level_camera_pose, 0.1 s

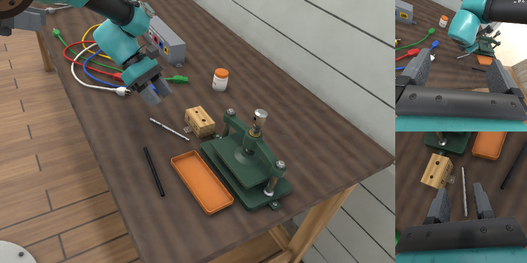R -43 505 678, 67 63 -39, -52 2 -86, 40. L -341 349 725, 96 18 21, 26 -31 -91, 94. Camera 614, 8 67 73, 99 -11 0
R489626419567563461448502414040 L415587431596518521526469409094

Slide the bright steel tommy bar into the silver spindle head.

R489629422564563457445500417040
